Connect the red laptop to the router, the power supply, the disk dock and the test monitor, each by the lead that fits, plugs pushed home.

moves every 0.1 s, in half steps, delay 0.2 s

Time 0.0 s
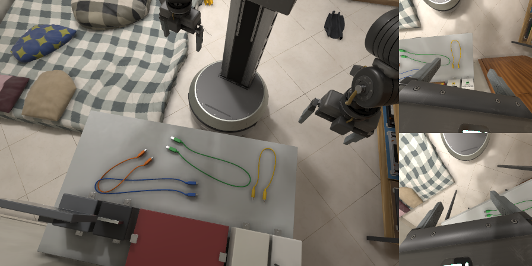C570 R483662389500600500588500452110e434563412 L577647306500600500588500452110e627562340

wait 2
L507498498
L514498496497502501500
L525498493
L537498491497502503500e529498514
L545496489495504503500e536496520
L554496488495506503500e546498525
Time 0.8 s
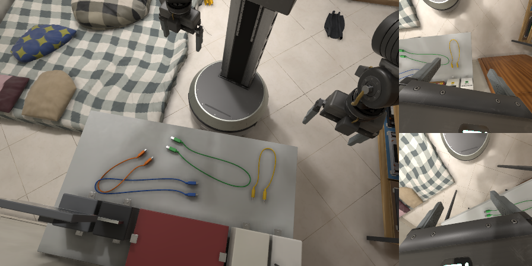C570 R483662389500600500588500452110e434563412 L581647304499600499587500451110e631562341

L562500490494506504500e552506527
L570504491494508504500e561508532
L575508495492510506500e569514535
L578514498492510506500e572520538
L579522502493512508500e575530541
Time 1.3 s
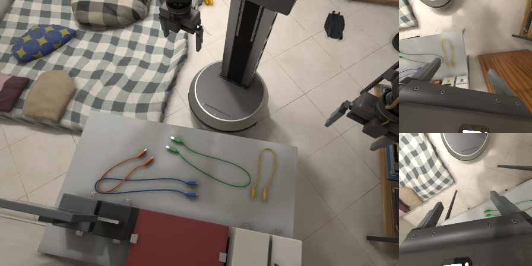C570 R483662389500600500588500452110e434563412 L597647302495600494584501446110e644563348

L573530507494514511500e575540541
L567538513494516511500e575546543
L560544517494518511500e571554540
L548548520496518513500e566562538
L533552521496518513500e561570534
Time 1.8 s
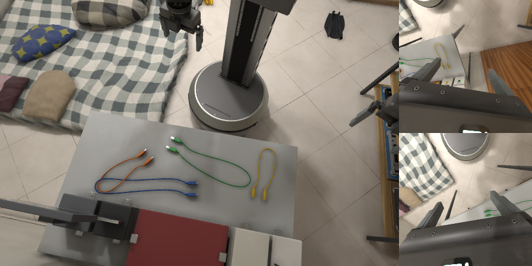C570 R483662389500600500588500452110e434563412 L614655304485598490576505436110e663574358

L518556523495520515500e552578529
L501558523495522515500e545586523
L482562524495526517500e532594512
L464564522495530517500e522598503
L443564522494536519500e511604493
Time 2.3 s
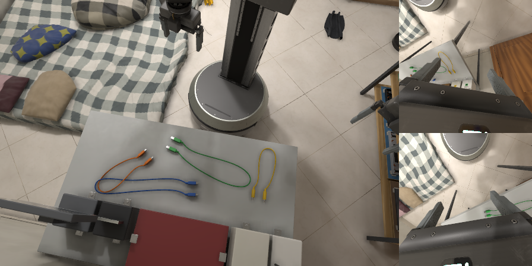C570 R483662389500600500588500452110e434563412 L618668309470595490562512423110e675593365

L422558519492540518500
L403554520490544518500e485598474
L390546522486548517500e470588461
L376534519482554517500e458580453
L367524521480558517500e443574442
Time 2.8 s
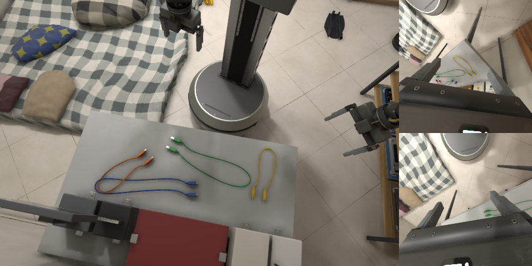C570 R483662389500600500588500452110e434563412 L598683314453588497530512405110e674618360

L360514523479560514500e432564436
L360502524475562513500e421546431
L363494528472564510500e417532431
L368488533468564507500e409514429
L373488541467568504500e401500428
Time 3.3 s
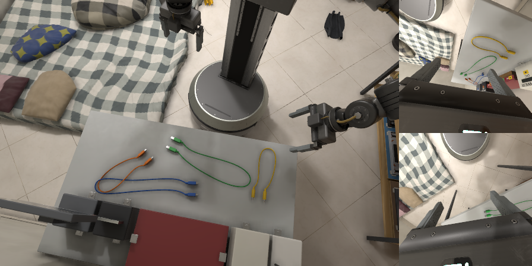C570 R483662389500600500588500452110e434563412 L565686320444583507478494403110e657632344

L384490549465570499500e398486432
L398496551463570497500e394474437
L414498552462570494500e396462444
L430498549461568492500e398448451
L445498541460564487500e404440459
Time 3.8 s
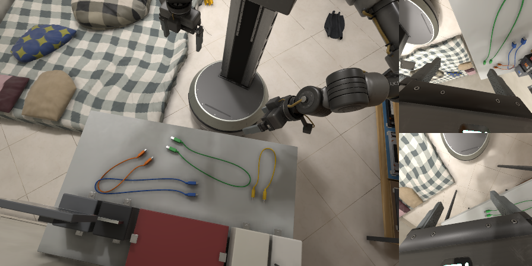C570 R483662389500600500588500452110e434563412 L538684331451586513428470437110e632628328

L458496533461562485500e402436466
L472496522461560483500e409430475
L483496513461556483500e419426483
L492494504463550484500e425426493
L497492497466546483500e432426497
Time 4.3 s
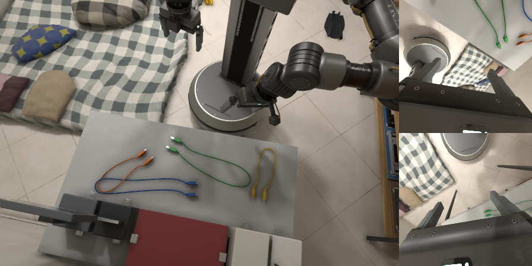C570 R483662389500600500588500452110e434563412 L528684338468595504405468493110e609612321

L502492492468542483500e441428502
L506490487470536482500e448436504
L509488484474532483500e451442509
L510488482476528484500e457450509
L511490485479522487500e465456510
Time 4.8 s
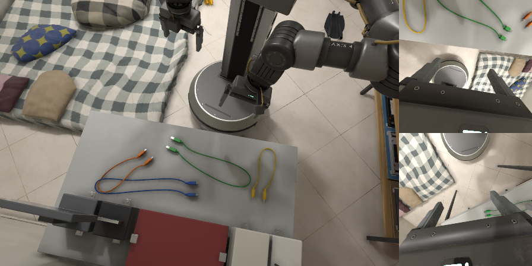C570 R483662389500600500588500452110e434563412 L529682336480597487407485532110e595596321

L509490486483518488500e474462509
L508490488488514492500e480468510
L506492489492510493500e487478506
L504496493495506496500e492488504
hold
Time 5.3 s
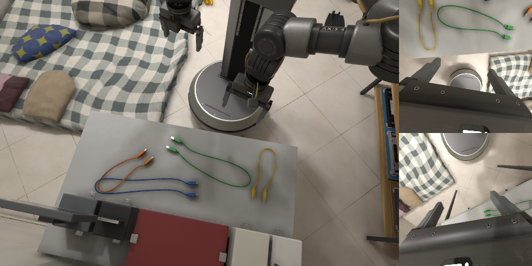C570 R483662389500600500588500452110e434563412 L531679333486596477412499547110e589587323

hold
hold
B503500500
B512500501
B525500503
B539500504
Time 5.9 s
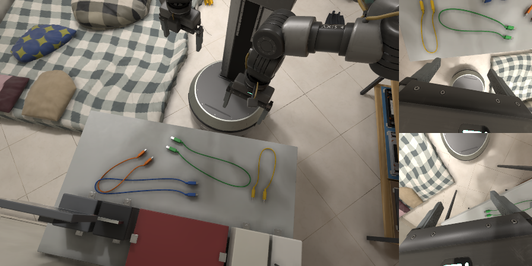C570 R483662389500600500588500452110e433563410 L531679332486596476412500548110e588586322

B550500505
B558500506
B561500507
B561501507
B557501506
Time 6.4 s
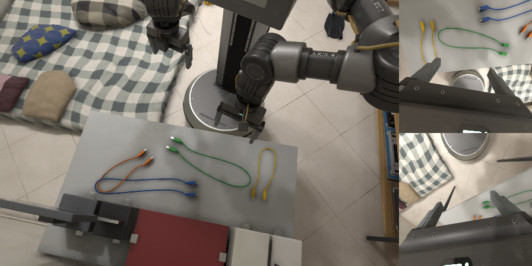C570 R472662366500600500589500454110e421563384 L521679310487596476412500547110e578587299

B551500504
B541500502
B528500503
L502496507498500499500 B513500502
hold
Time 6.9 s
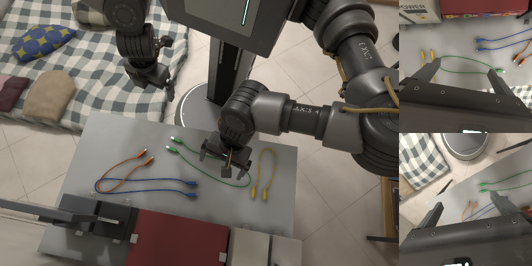C570 R461663340500600500589500455110e411563360 L511680285488596476411500545110e569587278

hold
hold
hold
hold
hold
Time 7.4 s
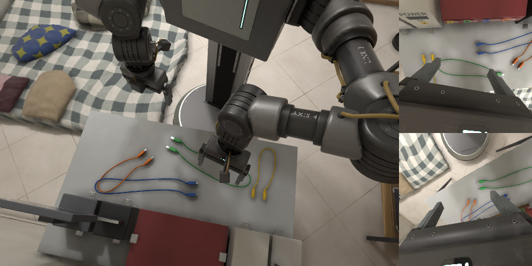C570 R461662340500600500590500456110e411563360 L511679285488596475411500545110e568586277

hold
R485502495504520499460 L489506509502480501460e465496505
R466508483509540499460 L471514512504456499460e429480513
R445514470514564496460 L453524516507434498460e395488519
R432516464517576493460 L441528519507420498460
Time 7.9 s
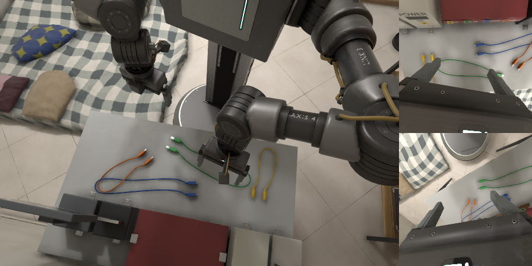C570 R460662338500600502586501449101e408564360 L510680285489596475407500538101e562585278

R428516462518584489460 L438530524509412499460e392516524
R432516462516586488466 L439530527510410501460e400512529
R435514460515586486500 L439530527510408503473e414520527
R434514458511586485500 L439530527507410504500e428536521
R432516455510586482500 L436530528507410504500e436536522
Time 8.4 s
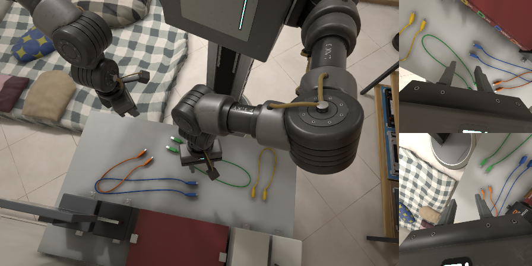C570 R444666329513598512536507407032e395574365 L496687290506598481405500470029e537587284

R433516453508588482500 L435530527506408506500e440528525
R434514451504586480500 L435530527506408508500e449534522
R434512451500588481500 L433530527503410509500e457544518
R432514449498588480500 L435532527503410509500
R429514448496588480500 L433530525501410509500
